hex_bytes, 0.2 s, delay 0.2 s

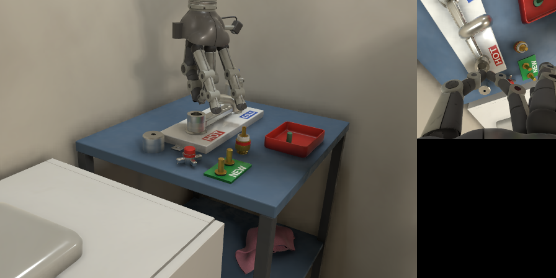R -8 255 877, 1 100 0, 52 -1 -86, 0, tips 0 -12 176, 30 114 166, 0 8 178, -30 114 165. Base. Camera 369, 2 38 92, 100 -4 0

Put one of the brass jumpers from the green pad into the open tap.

7E4988882800800800DC880080080080081A7EB800800800800800800800800800
